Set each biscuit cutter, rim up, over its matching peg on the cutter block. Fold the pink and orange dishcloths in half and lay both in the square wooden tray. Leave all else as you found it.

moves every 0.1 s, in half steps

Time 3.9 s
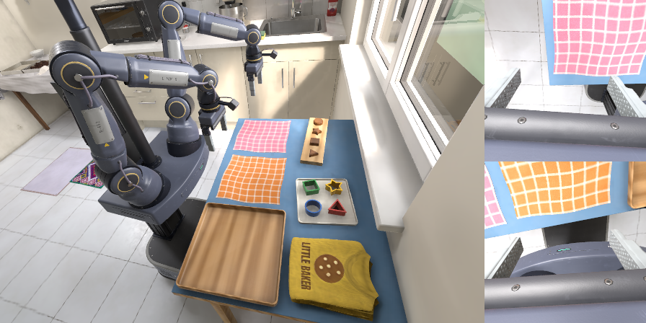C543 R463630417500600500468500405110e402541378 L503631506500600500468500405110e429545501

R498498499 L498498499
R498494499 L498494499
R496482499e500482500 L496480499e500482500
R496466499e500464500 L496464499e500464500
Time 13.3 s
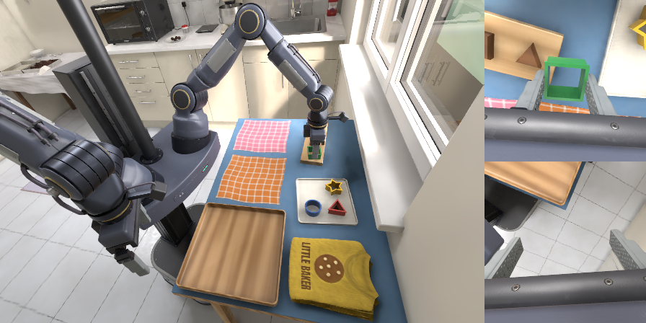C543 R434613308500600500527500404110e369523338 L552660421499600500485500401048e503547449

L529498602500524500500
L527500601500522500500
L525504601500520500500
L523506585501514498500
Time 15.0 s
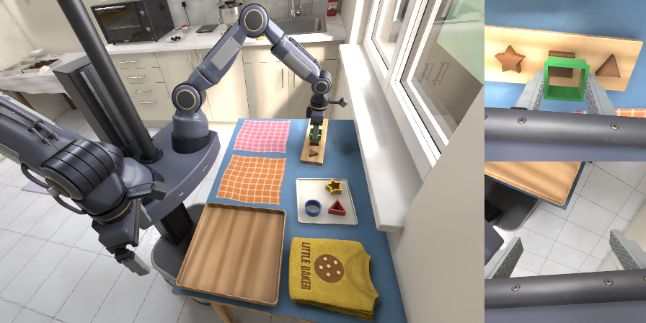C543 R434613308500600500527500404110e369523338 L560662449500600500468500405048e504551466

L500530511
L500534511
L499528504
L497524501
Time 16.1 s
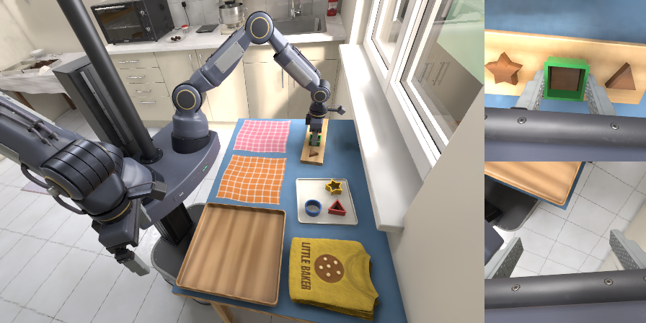C543 R434613308500600500527500404110e369523338 L561671451499600500468500405048e508556466

hold
hold
hold
hold
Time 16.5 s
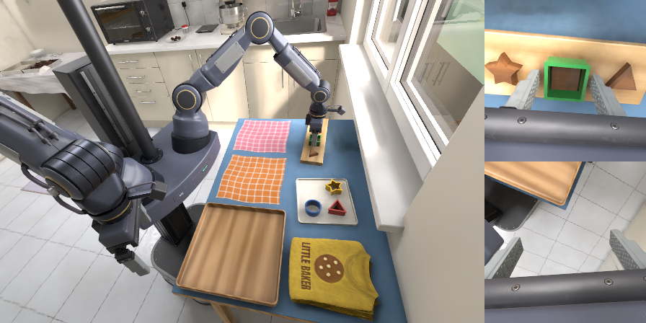C543 R434613308500600500527500404110e369523338 L561671451499600500468500405063e508556466

L498486499
L499462497
L499452474501496498500
L502462435501488498500
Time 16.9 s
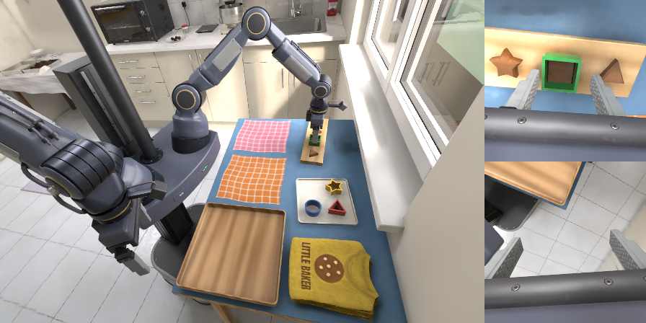C543 R434613308500600500527500404110e369523338 L561664447500600500470500405063e506553465

L503480403500482500500
L505494391500480500500
L504500384500478500500
L504502384500478500500
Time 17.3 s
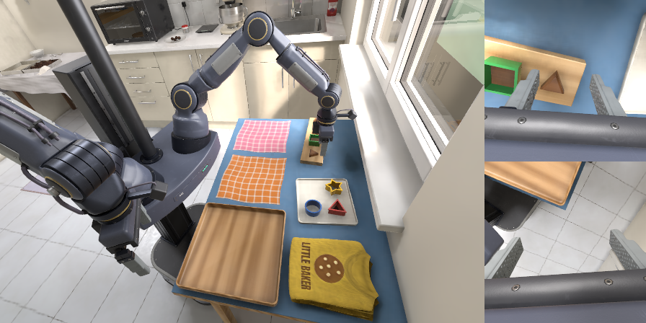C543 R434613308500600500527500404110e369523338 L562663424500600500485500401063e508554452

L504502384498478499500
L504502384498478499500
L504504384500482500500
L504506389500488500500
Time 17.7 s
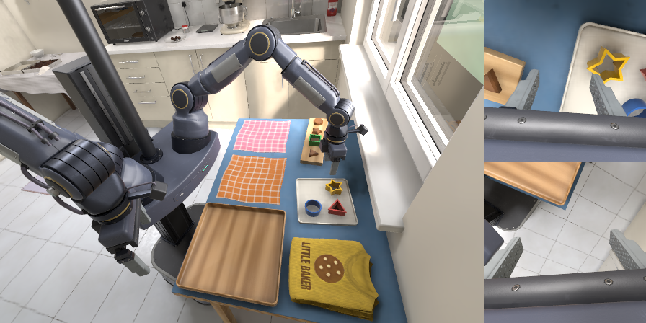C543 R434613308500600500527500404110e369523338 L563664399499600500499500400063e510559436

L503508403500492500500
L502508424
L501504456
L500500483498500499500
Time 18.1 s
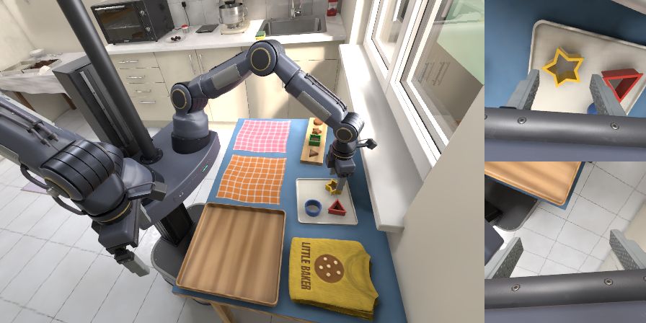C543 R434613308500600500527500404110e368523338 L564666385499600501502501400063e511565425

hold
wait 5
L499498502
hold
hold
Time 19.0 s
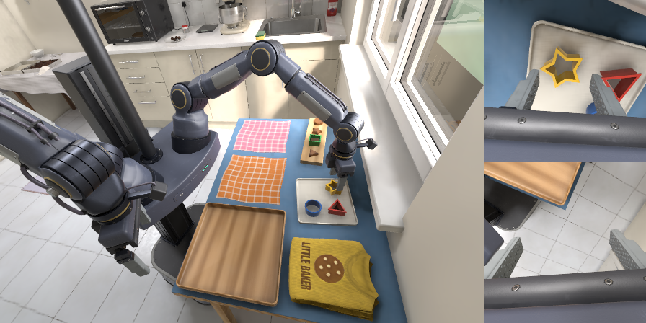C543 R434613308500600500527500404110e369523338 L564666385499600500502500400063e511566425

L499512508500498500513
L499526515500496500500e508514507
L499534515500496500500e510518508
L498532510e509518503
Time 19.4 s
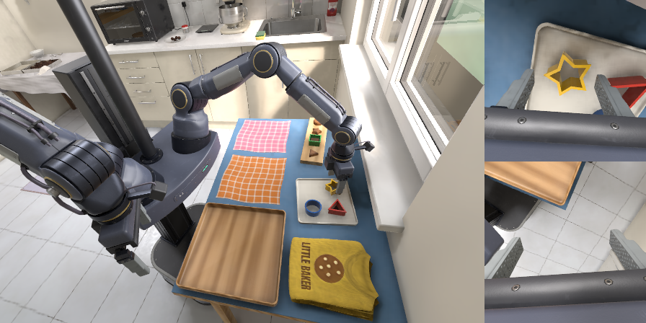C543 R434613308500600500527500404110e369523338 L564671387500600500504500400076e512568426

L497530503
L497524503
L499512502
hold
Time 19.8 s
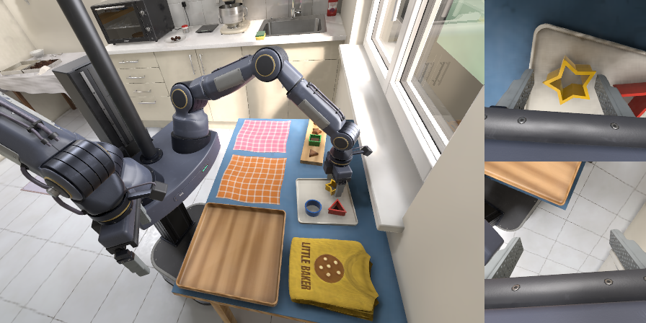C543 R434613308500600500527500404110e369523338 L564675387499600500504500400076e513571425

hold
hold
L497498501500498500460
L497498501500498500460
L499498502500500500460
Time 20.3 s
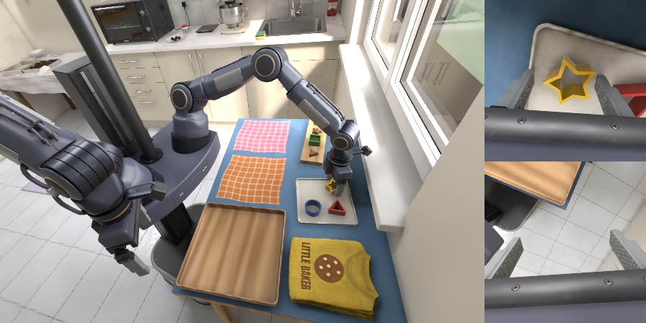C543 R434613308500600500527500404110e369523338 L564675387499600500505500400075e513571425

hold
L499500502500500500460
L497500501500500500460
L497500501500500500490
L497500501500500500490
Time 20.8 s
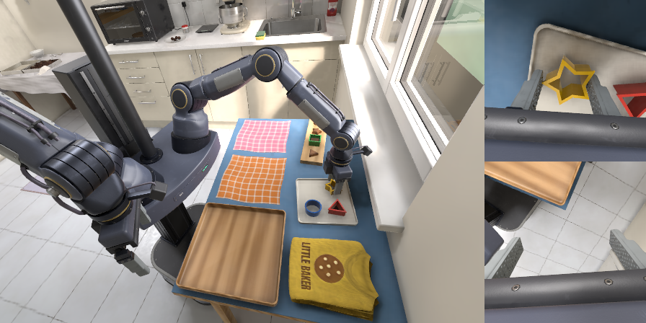C543 R434613308500600500527500404110e369523338 L564675387499600500505500400055e513571425

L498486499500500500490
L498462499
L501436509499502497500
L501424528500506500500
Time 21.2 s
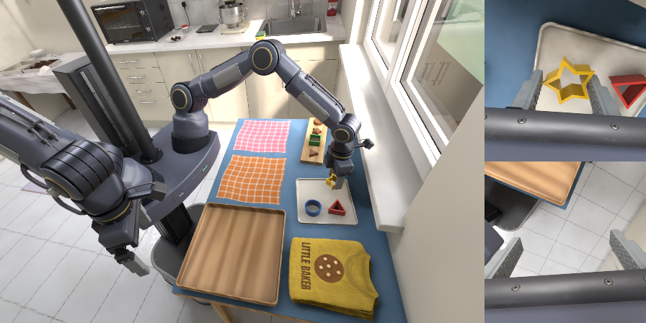C543 R434613308500600500527500404110e369523338 L564666389500600500504500400055e512566427

L501432556500514500500
L503464586500522500500
L504488608500528500500
L505498617500530500500
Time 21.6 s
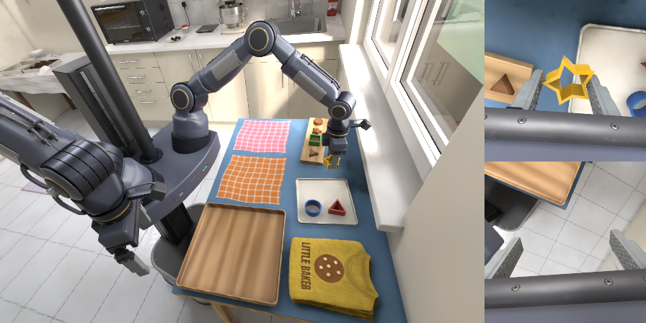C543 R434613308500600500527500404110e369523338 L565660407500600500487500401055e509557439

L503498616500530500500
L503498616500530500500
L504498618502530501500
L505500617502530501500
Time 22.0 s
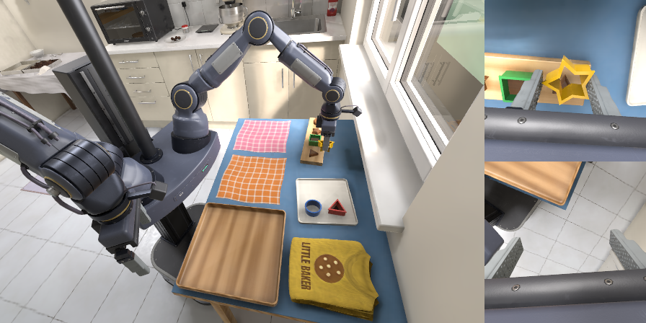C543 R434613308500600500527500404110e369523338 L566660432500600500465500406055e508554454

L505498615500530500500
L503498616500530500500
L503500616500530500500
L503504616500526500500
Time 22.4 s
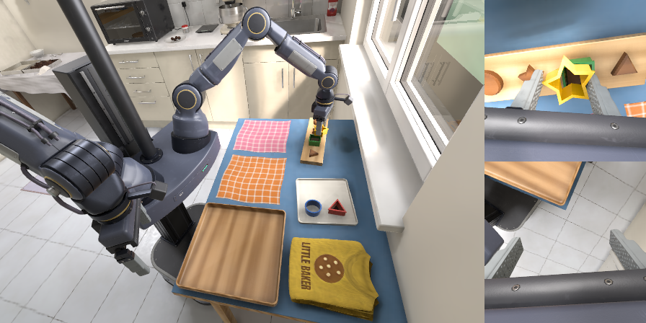C543 R434613308500600500527500404110e369523338 L567660456500600500445500416055e506554468

L503506599500518500500
L503508575500510500500
L501506543e497512525
L500502519
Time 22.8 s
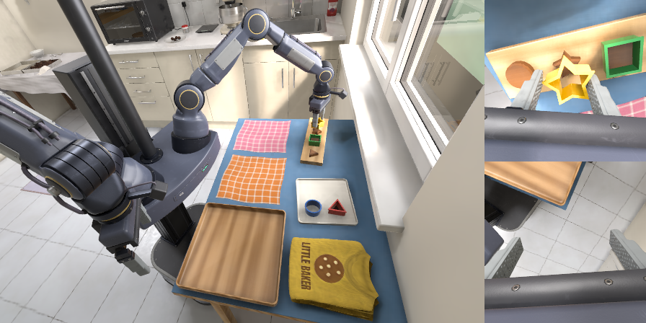C543 R434613308500600500526500404110e369523338 L568662470500600500440499420055e505557477

hold
hold
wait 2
L496498499
hold
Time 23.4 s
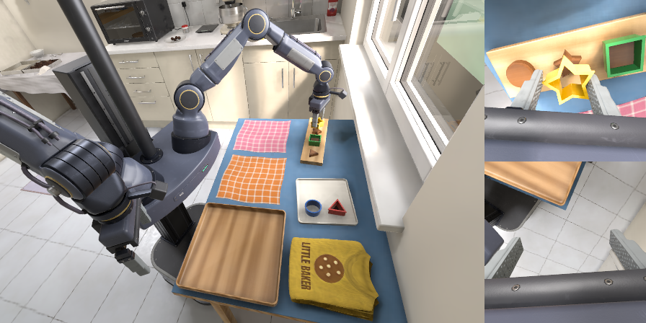C543 R434613308500600500527500404110e369523338 L567662470500600500440500420055e505557477

hold
hold
L501514498500502500500
L503528499500504500500
L500532500
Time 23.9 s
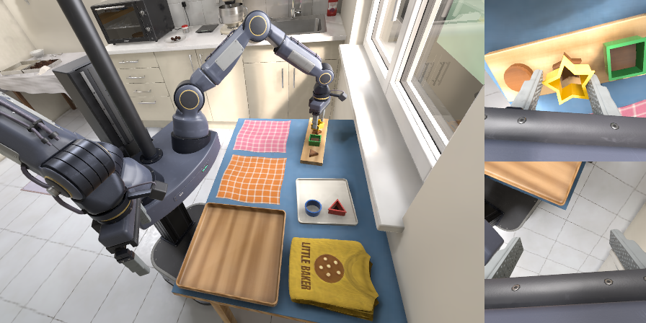C543 R434613308500600500527500404110e369523338 L568665470499600500439499421055e506559477

L500526500
L498522499
L498520499
hold
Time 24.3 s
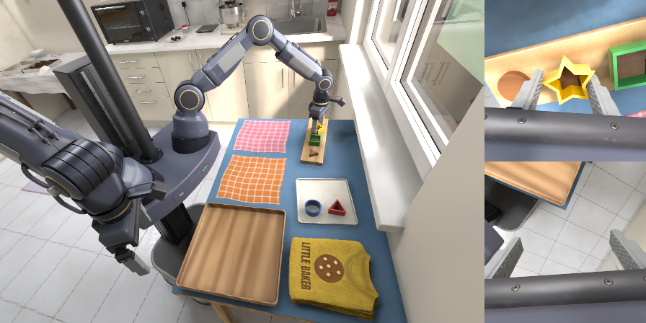C543 R434613308500600500527500404110e369523338 L568670470499600500439499421055e508562477

L497502501
hold
hold
L498498499500500500514
hold
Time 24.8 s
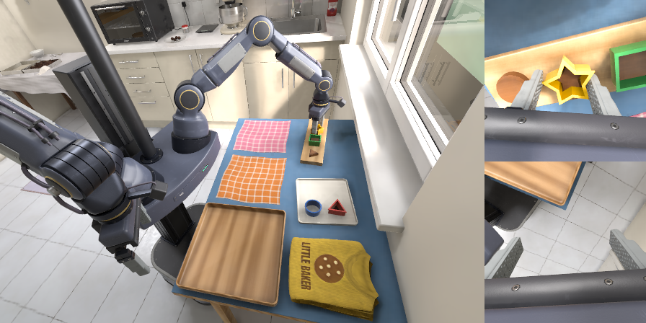C543 R434613308500600500527500404110e369523338 L568671470499600500439500421055e508562477

hold
hold
hold
hold
L498494499
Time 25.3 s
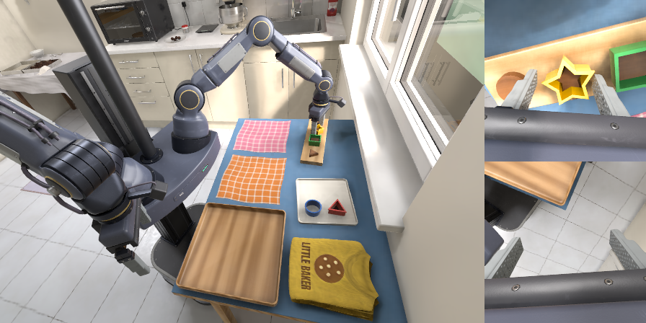C543 R434613308500600500527500404110e369523338 L568671470499600500439500421069e508562477

L498476499
L498458493
L497456463501496498500
L492468427500492500500
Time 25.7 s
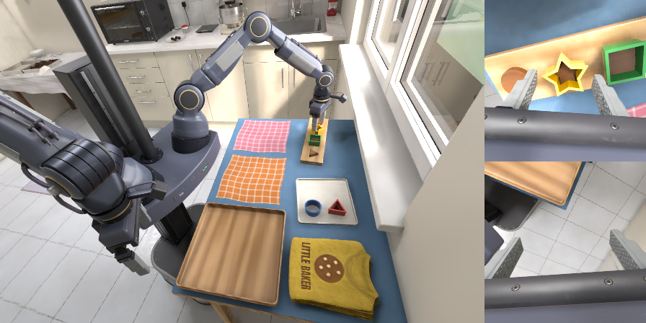C543 R434613308500600500527500404110e369523338 L568664467500600500440500420069e506558475

L490484403500490500500
L489494396500490500500
L491500397500488500500
L489500394500488500500
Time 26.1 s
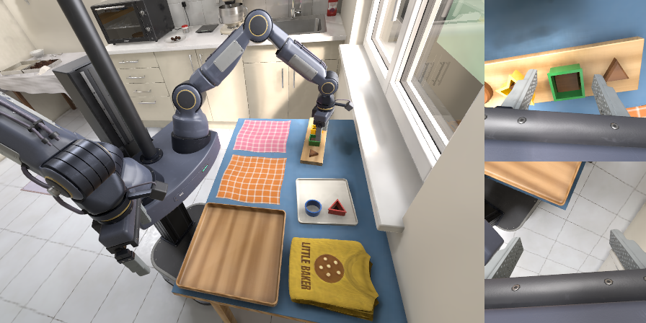C543 R434613308500600500527500404110e369523338 L566663445500600500446500416069e508555464

L489500394500488500500
L489500394500488500500
L491500397500488500500
L489500394500490500500
